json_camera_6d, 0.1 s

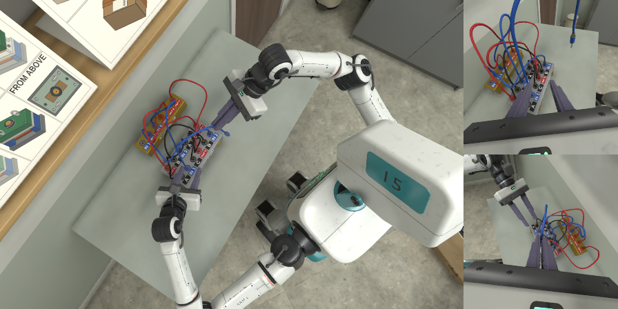R -42 -89 739, -54 46 71, -47 -86 20, 5. L -144 59 866, 10 -52 85, 99 7 -8, 48. Base. Camera 1085, 0 -22 -97
{"right": {"position": [-0.042, -0.089, 0.739], "rotation": [-0.696, 0.228, -0.681, -0.474, -0.859, 0.196], "gripper": 0.005}, "left": {"position": [-0.144, 0.059, 0.866], "rotation": [0.023, -0.849, -0.527, 0.994, 0.074, -0.076], "gripper": 0.048}, "base": [0.000, 0.000, 0.000]}

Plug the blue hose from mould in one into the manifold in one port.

{"right": {"position": [-0.042, -0.089, 0.739], "rotation": [-0.695, 0.228, -0.682, -0.473, -0.859, 0.196], "gripper": 0.000}, "left": {"position": [-0.097, 0.037, 0.860], "rotation": [-0.095, -0.841, -0.533, 0.991, -0.031, -0.129], "gripper": 0.048}, "base": [0.000, 0.000, 0.000]}
